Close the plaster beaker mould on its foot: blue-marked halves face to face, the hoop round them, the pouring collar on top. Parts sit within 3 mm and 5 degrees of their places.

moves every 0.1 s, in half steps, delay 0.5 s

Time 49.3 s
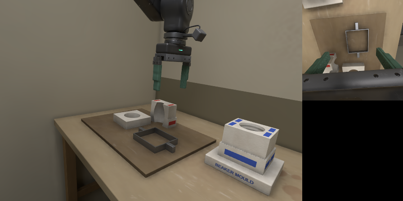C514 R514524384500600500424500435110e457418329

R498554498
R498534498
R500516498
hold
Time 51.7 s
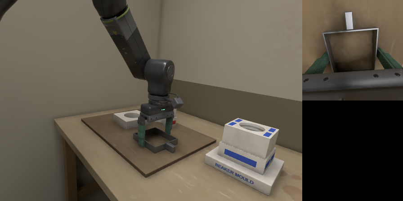C514 R509567385500600500424500435110e467435347

hold
hold
hold
R498486498
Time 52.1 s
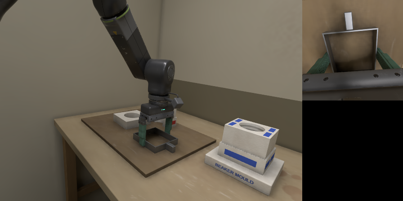C514 R510567385500600500424500436103e467435347

R500470498
R502448498
R507430497
R516412491
R529404485
R549408478
R566420473
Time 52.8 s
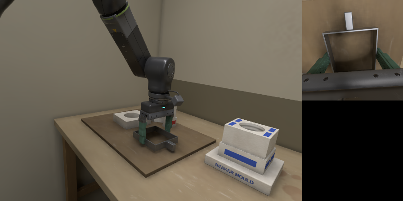C514 R510563384500600500424500436103e465432344

R581440468500498500500
R590458464
R595474460500498498500
R597484461500498498500
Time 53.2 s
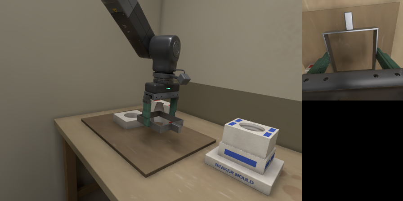C514 R515544383500600500424500436103e464424334

R599492459500496500500
R599500459
R599502459500496500500
R597504461
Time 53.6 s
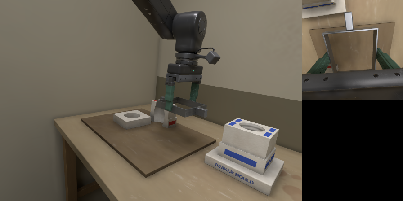C514 R532533376499600500424500435103e471424329

R586506465500498498500
R570508472
R546510480
R527512487
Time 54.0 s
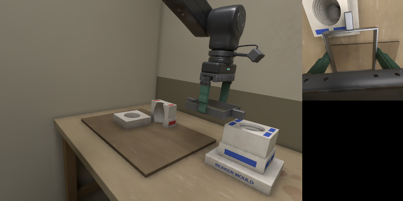C514 R554532367499600500426499433103e484432327

R511508494
hold
hold
hold
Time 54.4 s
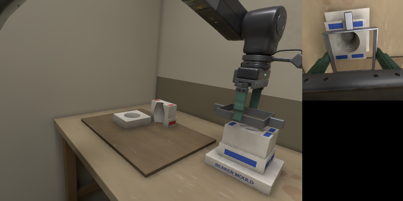C514 R571534360499600500427500432103e494439326

hold
hold
R496496501
hold
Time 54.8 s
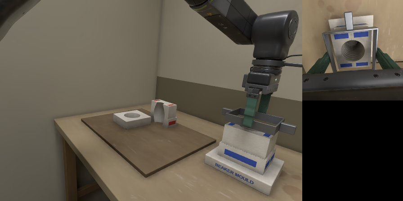C514 R574536359500600500427500432103e495441326

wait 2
R498498500
R498502500
R498506502
R498508502
R498508500
R496508499498500500500
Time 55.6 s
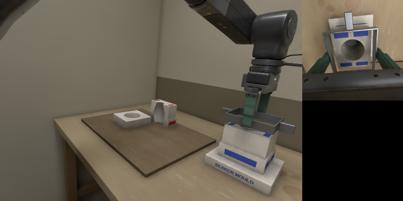C514 R574536360500600500427500432103e495441326

R496508499
R498508500
R498508498
R498508498
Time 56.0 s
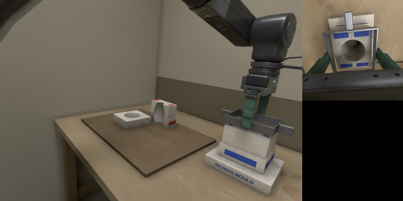C514 R574538360500600500427500432103e496442327

R498508500
R498508500
R498508500
R498508500
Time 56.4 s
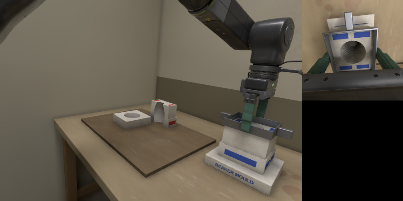C514 R574540360500600499427499432103e496442327

R496508499
R496508499
R498508500
R498508500
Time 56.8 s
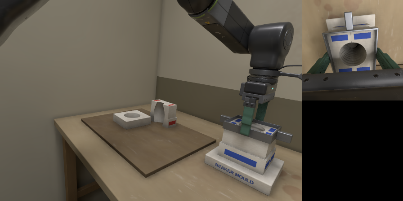C514 R574542360500600499427499432103e497443328

R498508500
R498508500
R498508500
R498508500
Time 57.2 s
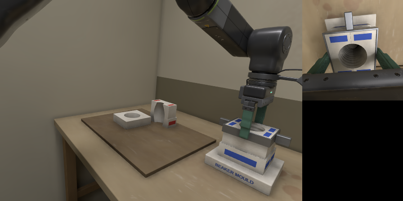C514 R574544360500600499427499432103e497444328

R496508497
R496508497
R498508500
R498508500
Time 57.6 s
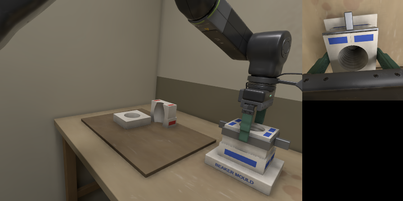C514 R574547360500600499427499432103e498445328

R498508500
R498508500
R498508500
R498508500
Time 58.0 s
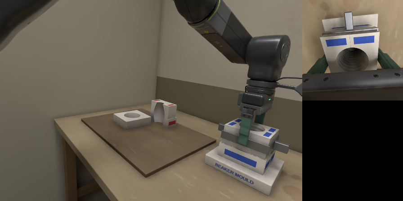C514 R574549360500600499427499432103e498446329

R498506500
R498504500
hold
hold
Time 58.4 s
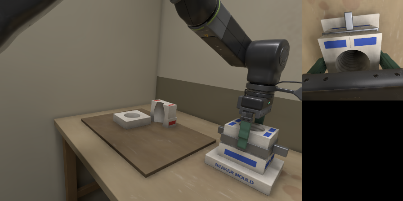C514 R574551360500600499427499432103e499447329

R498500500500500500510
hold
hold
hold
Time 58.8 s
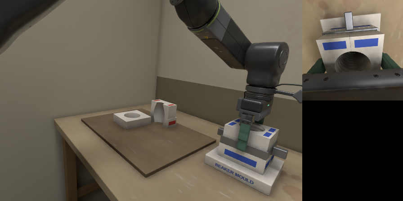C514 R574552360500600500427500432103e499448329

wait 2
R496486499
R496470499
R496448499
R493430503
R477418514
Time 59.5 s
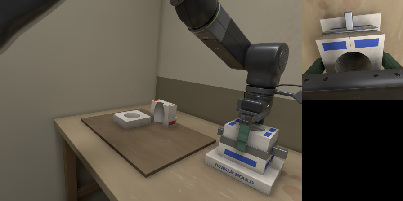C514 R574553360500600500427500432110e499448329

R456418529500498500460
R435434545500488498460
R423454555502476498460
R418474558504462499500
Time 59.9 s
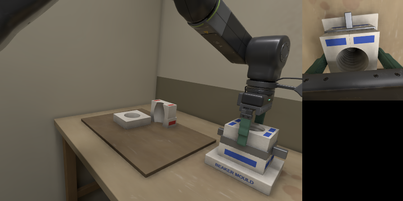C514 R573545360500600500427500432110e496443328

R416488558505450497460
R416496558507444497470
R416496558507442497500
R418498558509442498500
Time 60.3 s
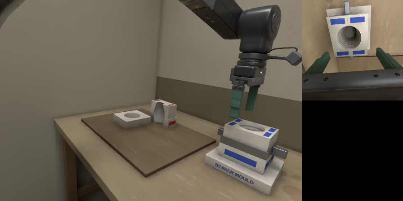C514 R563530367501600500431501427108e485433328

R416498558508442499500
R416498558508442499500
R416498558508444501500
R416498558508444501500
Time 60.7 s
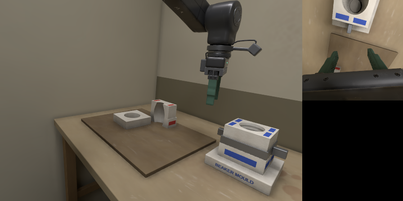C514 R546528380502600505462505408049e474427331

R417498556508442501500
R415500556508442503500
R414504558507446505500
R414516558505456505500
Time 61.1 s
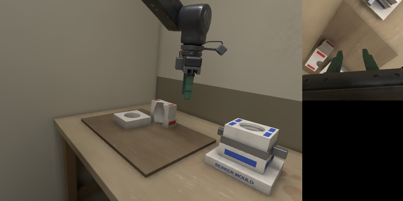C514 R528527393500599511505511401046e466424333

R417530554504470503500
R431554546504486503500
R447574535502496502500
R470580519
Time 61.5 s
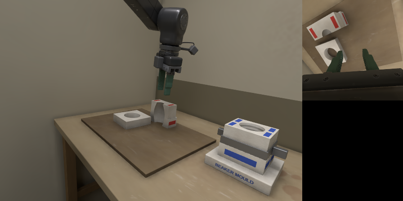C514 R510528405493599514545516412046e459424338

R487572506
R498554498
R499536496
R501516496
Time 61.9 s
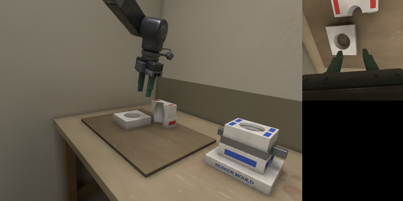C514 R494537416488598515560519423046e455429346

hold
R500498498
hold
hold
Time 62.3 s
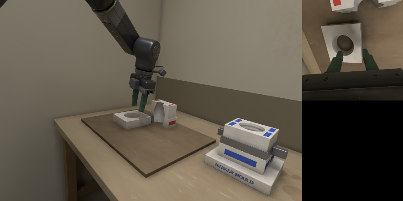C514 R491551418488598515560519423046e456434352

hold
R501498496
hold
hold
R500498498
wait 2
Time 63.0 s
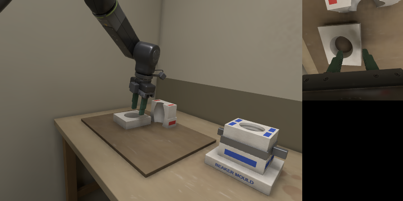C514 R491552418488598515560519423046e456435352

R503506496
R503516496
R503530496
R502538498
R500538498
R500532498
R500524498
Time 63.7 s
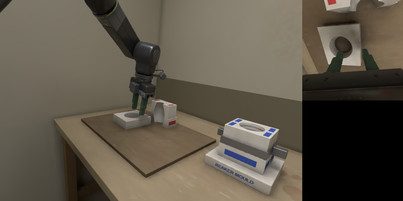C514 R492553418488598515560519423046e457436352

R500520498
hold
hold
R498498498500500498468
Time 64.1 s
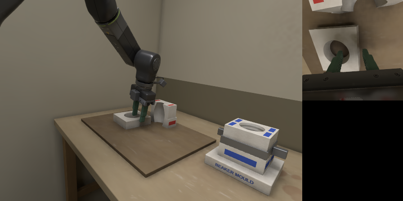C514 R492561418488598515560519423046e459440356

hold
hold
hold
hold
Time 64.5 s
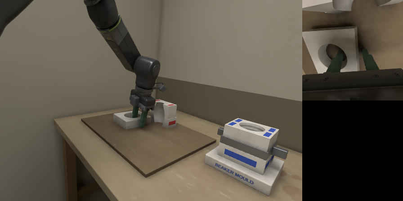C514 R492565418488598515560519423046e459441357

R501498496
hold
hold
hold
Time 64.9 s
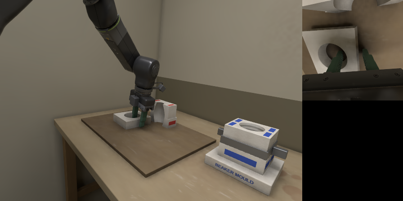C514 R492565418488598515561519423033e459441357

R500486498
R500470498
R503446496
R506428491
R518414481
R532408471
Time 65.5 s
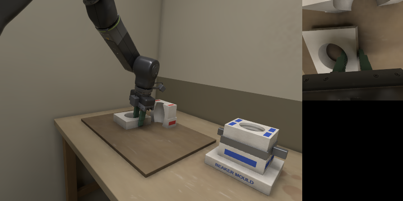C514 R492564418489598515561518423027e459441357

R546414458
R556426447502502502500
R566442441502512502500
R571454436500526500500
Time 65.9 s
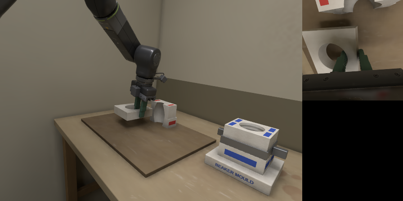C514 R494551416489598515561518423027e457433350

R573468434500542500500
R573478436500552500500
R573484436500556500500
R571488436500556500500
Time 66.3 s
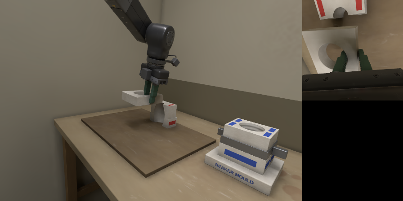C514 R506535406488598516558519421027e460426339

R571492434500556498500
R573496434500556498500
R573498436502558500500
R573498436502558500500
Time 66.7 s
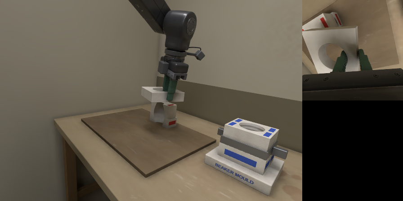C514 R521530392495598518526519405027e465422331

R571498434500556500500
R571498434500556498500
R573500434500556498500
R571502436500552498500
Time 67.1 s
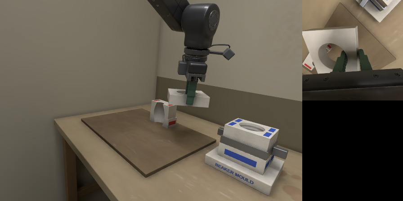C514 R537530378503598519484519403027e470422325

R564506440500540500500
R554506449500526500500
R537508462500514498500
R522510478
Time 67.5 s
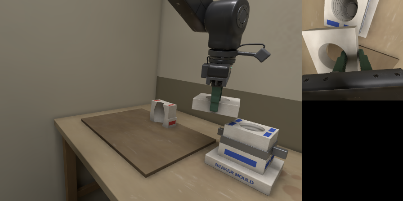C514 R553530364510598516445519419027e477423320

R508504491
hold
hold
hold
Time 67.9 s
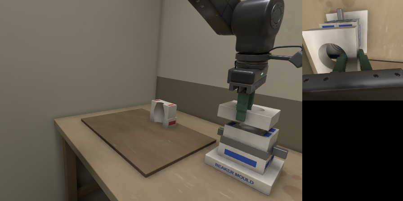C514 R565533353513598513428518433027e484426317

hold
hold
hold
R496498501
hold
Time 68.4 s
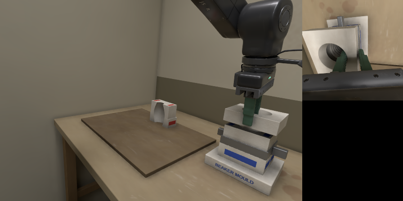C514 R567534352513598513428518433027e485427317

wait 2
R498498500
R498502500
R496504499502500498500
R496506501
R498504500
R498506500
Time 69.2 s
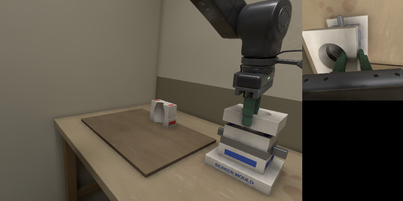C514 R566534353513598513428518433027e485427317

R498506500
R498506500
R498506500
R498506500
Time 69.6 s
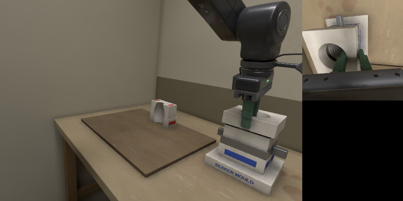C514 R566536353514598513428519433027e485427318

R498504500
hold
hold
R498500500500500500518
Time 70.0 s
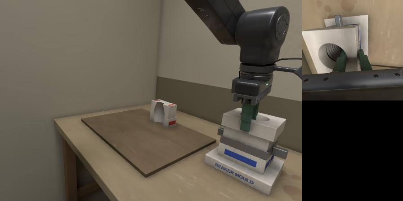C514 R566538353514598513428519433027e486428318

hold
hold
hold
hold
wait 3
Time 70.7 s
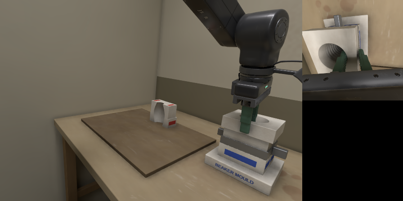C514 R566539353514598513428519433027e486429318

R498486500
R498472500
R498452500
R496438499
R489422494
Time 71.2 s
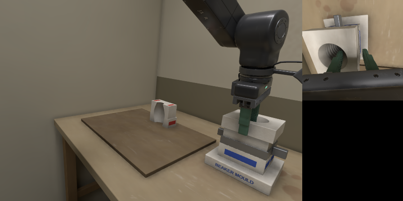C514 R566539353514598513428519433045e486429318

R478414488
R466422484
R461442481
R466462484
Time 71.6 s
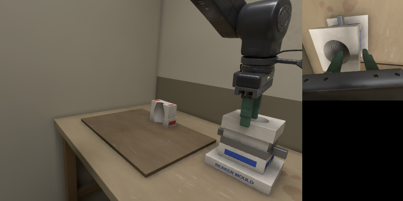C514 R566530353514598513428519433045e483425316

R477476490
R487490494
R494496497
hold
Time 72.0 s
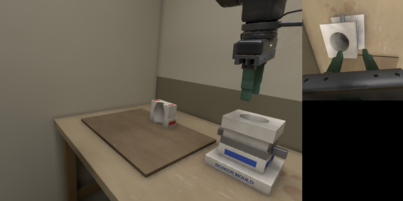C514 R560514349514598513429519433045e474417311

hold
hold
hold
hold
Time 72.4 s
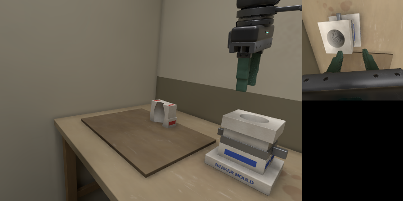C514 R557512348514598513429519433045e471415309

hold
hold
hold
hold
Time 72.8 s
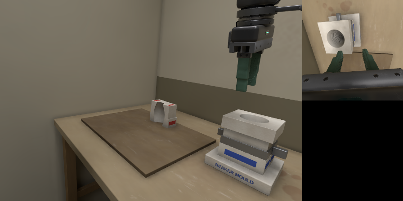C514 R557511348514598513428519433045e471415309

hold
hold
hold
hold
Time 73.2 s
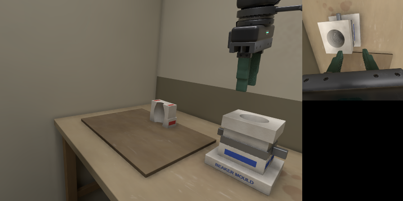C514 R557511348514598513428519433045e471415309

done
